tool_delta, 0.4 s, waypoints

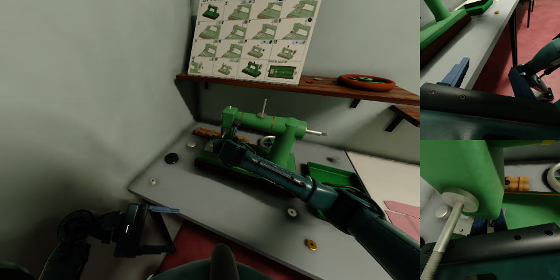R 72 360 472, 5 48 87, 100 0 -6, 12. L -104 420 163, 94 33 9, -8 46 -88, 76. Base. Head 4 36. Camera 1253, 0 59 80, 100 0 0

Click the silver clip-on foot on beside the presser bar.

R510500493501503501488 L501501500500500500500 B500500500
